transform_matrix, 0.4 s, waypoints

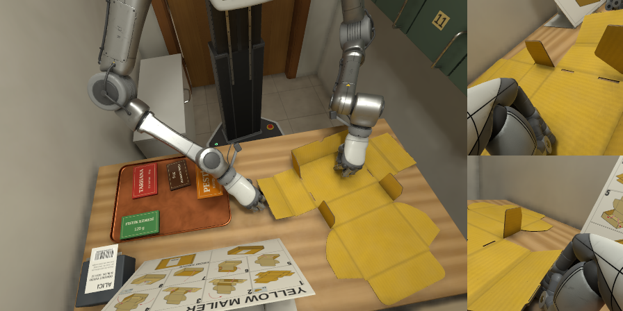R 557 -148 14, 7 45 -89, 96 21 19, 0, tips 22 47 87, 19 51 134, 7 47 80, -11 43 72. L 544 140 15, -7 -6 -100, -90 44 4, 0, tips 22 -47 87, 19 -47 133, 6 -47 81, -11 -43 71. Base. Camera 807 -281 751, -52 11 -85, 32 94 -7
right matrix: -0.272 0.960 0.074 0.557 0.868 0.211 0.449 -0.148 0.415 0.186 -0.891 0.014; gripper: 0.000; thumb: 0.022 0.047 0.087; index: 0.019 0.051 0.134; middle: 0.007 0.047 0.080; ring: -0.011 0.043 0.072
left matrix: -0.436 -0.897 -0.074 0.544 -0.896 0.440 -0.061 0.140 0.087 0.040 -0.995 0.015; gripper: 0.000; thumb: 0.022 -0.047 0.087; index: 0.019 -0.047 0.133; middle: 0.006 -0.047 0.081; ring: -0.011 -0.043 0.071
base: 0.000 0.000 0.000

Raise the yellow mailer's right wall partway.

right matrix: -0.232 0.972 0.019 0.555 0.745 0.165 0.646 -0.089 0.625 0.164 -0.763 0.013; thumb: 0.022 0.048 0.087; middle: 0.006 0.047 0.080
left matrix: -0.434 -0.897 -0.084 0.540 -0.897 0.439 -0.054 0.142 0.085 0.052 -0.995 0.003; thumb: 0.022 -0.048 0.087; index: 0.016 -0.062 0.137; ring: -0.011 -0.043 0.072
base: 0.000 0.000 -0.001
